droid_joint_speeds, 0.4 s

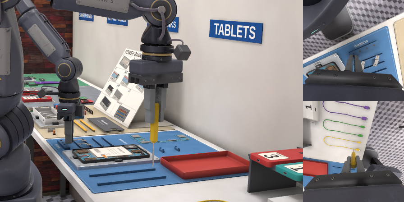R joints 41 -2 22 94 -18 82 -123, 347 -402 1075, 0 0 -100, -96 -27 0, 15. L joints -17 14 -2 132 -29 42 9, 310 159 884, 1 0 -100, 49 87 0, 5. Torso joints 470. Base. Camera -86 -1355 1301, 40 90 -18, 92 -40 4

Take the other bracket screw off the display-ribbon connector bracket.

[0.00, 0.00, 0.00, 0.00, 0.00, 0.00, 0.00, 1.00, -0.01, 0.00, 0.00, 0.02, -0.01, -0.02, 0.02, 0.95, 0.000, 0.000, 0.000, 0.000]
